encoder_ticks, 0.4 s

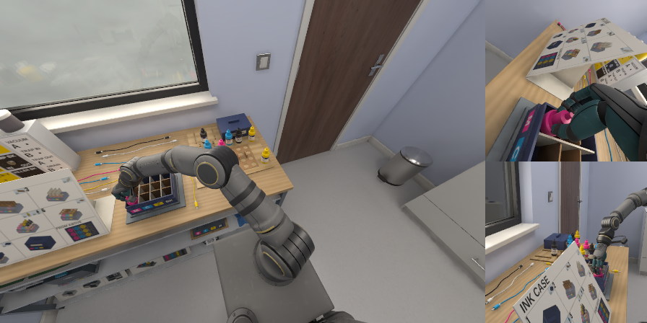R joints -25 53 33 70 -15 27 -22, 447 466 106, 2 2 -100, 33 94 3, 17, tips 13 24 105, 20 53 106, 5 53 106. Torso joints 544. Base. Camera 12 134 711, 59 -21 -78, -33 -94 0
1767,2656,2426,2849,1879,2354,1802,17,13,24,105,20,53,106,5,53,106,544,0,0,2048

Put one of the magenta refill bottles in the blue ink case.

1797,2594,2448,2867,1897,2402,1799,25,13,18,105,20,60,106,5,60,106,544,0,0,2048
